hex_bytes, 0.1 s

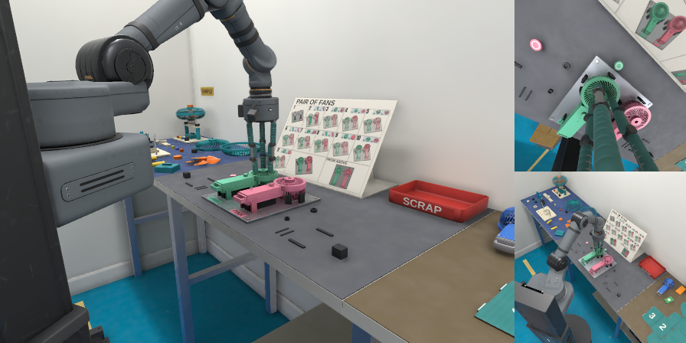R 9 246 952, 0 100 -1, 89 0 46, 36. Base. Camera 319, -1 26 96, 100 3 0

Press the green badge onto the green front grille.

80B8247B58017FF855B8C800800800
